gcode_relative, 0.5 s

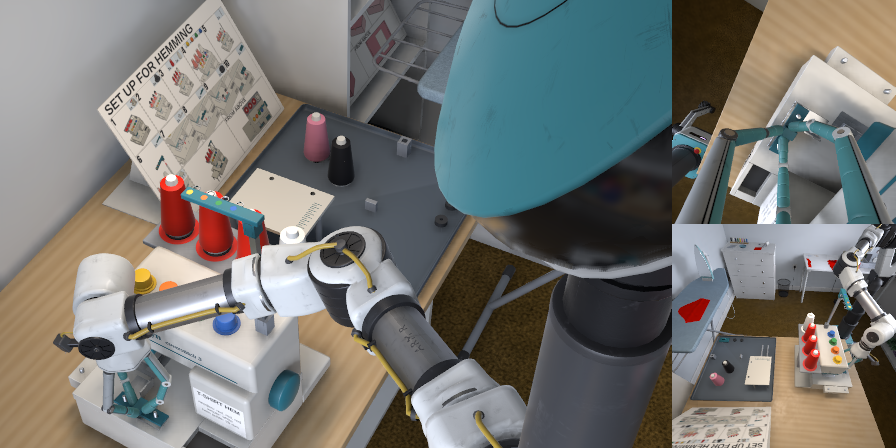R 655 -363 878, -1 -1 -100, -2 -100 2, 10, tips 0 -7 199, 14 7 199, -10 4 199. Base. Camera -49 288 2243, 33 -61 -72, -88 -47 0

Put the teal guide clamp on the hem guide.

G91 G1 X-0.4 Y0.7 Z-0.7 A0.0 B0.0 C0.3 S0.0
M100 (middle) -1.4 0.4 0.9
